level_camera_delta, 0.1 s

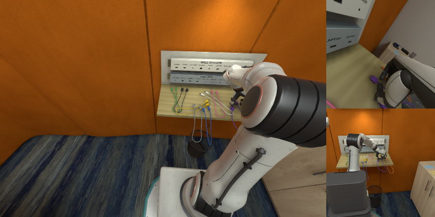R 506 531 506, 8 100 4, 100 -8 1, 3, tips 24 49 155, 25 85 157, 9 62 105, -14 57 94, -30 55 85. Base. Camera 1418, 0 74 67, 100 0 0

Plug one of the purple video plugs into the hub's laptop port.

R500509501500499500499t500500500i500499500m500500500r500500500l500500500 B500500500
